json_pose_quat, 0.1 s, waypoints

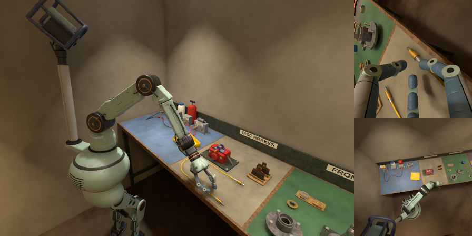R -4 -670 901, -30 -69 -66, 26 60 -75, 26, tips 0 -20 146, 18 10 147, -18 10 147. Base. Camera -609 -787 1534, 82 41 -41, 45 -89 0
{"arm": {"position": [-0.004, -0.670, 0.901], "rotation": [0.083, -0.185, -0.891, 0.406], "gripper": 0.026, "thumb": [0.000, -0.020, 0.146], "index": [0.018, 0.010, 0.147], "middle": [-0.018, 0.010, 0.147]}, "base": [0.000, 0.000, 0.000]}

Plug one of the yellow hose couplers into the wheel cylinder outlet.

{"arm": {"position": [-0.014, -0.686, 0.883], "gripper": 0.025, "index": [0.017, 0.011, 0.147]}}
